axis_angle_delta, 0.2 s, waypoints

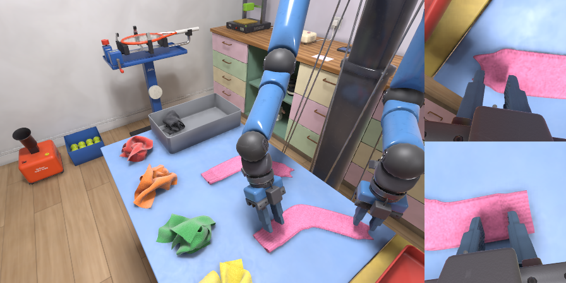R 528 186 45, -1 47 -88, 100 0 -1, 32. L 322 323 39, 0 0 -100, 50 -87 0, 28. Base. Camera 850 402 607, -42 -66 -62, -83 56 -3

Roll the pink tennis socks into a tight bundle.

right position: 0.2 1.0 -1.5; rotation: -0.36 -0.93 -0.10 0.1
left position: -0.1 0.0 -1.4; rotation: -0.48 0.10 0.87 0.2
base: 0.0 0.0 0.0
